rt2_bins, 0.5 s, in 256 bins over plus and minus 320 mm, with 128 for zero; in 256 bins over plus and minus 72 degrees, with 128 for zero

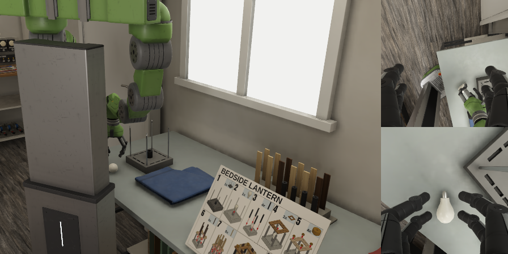R 434 164 79, 2 1 -100, 35 -94 0, 45, tips 18 -31 146, 18 31 147, -18 31 147, -18 -30 147. L 470 423 338, 0 -1 -100, 75 -66 0, 126, tips 18 74 147, 18 -74 147, -18 -74 147, -18 74 147. Base. Camera -1012 -714 826, 89 30 -34, 34 -94 4

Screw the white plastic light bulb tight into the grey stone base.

0 116 123 128 140 97 126 148 128 126 128 128 130 128 128 130 128 128 126 128 128 128 128 128 128 128 0 128 128 128 128 128 128 128 128 128 128 128 128 128 128 128
